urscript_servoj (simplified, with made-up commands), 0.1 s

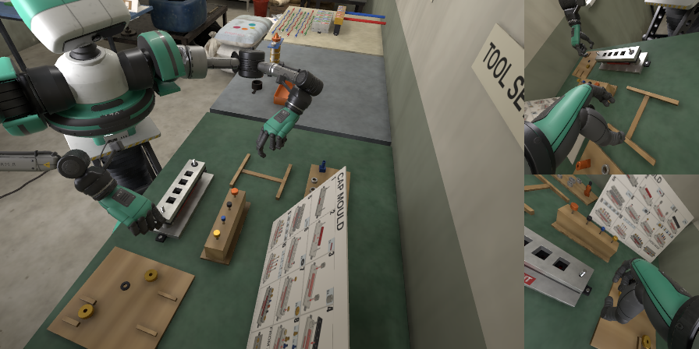R joints 119 49 -114 123 70 -47 48, 463 -58 92, 0 1 -100, 81 59 0, 18, tips 17 23 107, 17 70 108, 6 43 74, -10 40 66, -21 39 59. L joints 60 77 -40 92 118 -94 -74, 436 366 135, -1 0 -100, 0 100 0, 63, tips 15 -8 125, 23 -85 126, 6 -86 126, -10 -40 66, -21 -39 59. Torso joints 231. Base. Camera 968 -104 702, -56 46 -70, 60 80 4
right: servoj([2.0764, 0.8551, -1.9945, 2.1483, 1.2205, -0.8181, 0.8365])
right: rq_move(206)
right: set_thumb([0.017, 0.023, 0.107])
right: set_index([0.017, 0.070, 0.108])
right: set_middle([0.006, 0.043, 0.074])
right: set_ring([-0.010, 0.040, 0.066])
right: set_little([-0.021, 0.039, 0.059])
left: servoj([1.0466, 1.3372, -0.7024, 1.6038, 2.0638, -1.6439, -1.2878])
left: rq_move(88)
left: set_thumb([0.015, -0.008, 0.125])
left: set_index([0.023, -0.085, 0.126])
left: set_middle([0.006, -0.086, 0.126])
left: set_ring([-0.010, -0.040, 0.066])
left: set_little([-0.021, -0.039, 0.059])
set_torso([0.231])
set_base([0.000, 0.000, 0.0000])

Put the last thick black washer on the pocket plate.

right: servoj([2.0664, 0.9379, -2.0188, 2.0635, 1.3101, -0.7679, 0.6408])
right: set_little([-0.021, 0.040, 0.059])
left: servoj([1.0453, 1.3367, -0.7036, 1.6029, 2.0627, -1.6432, -1.2892])
left: rq_move(89)
left: set_index([0.024, -0.086, 0.126])
left: set_ring([-0.010, -0.040, 0.065])
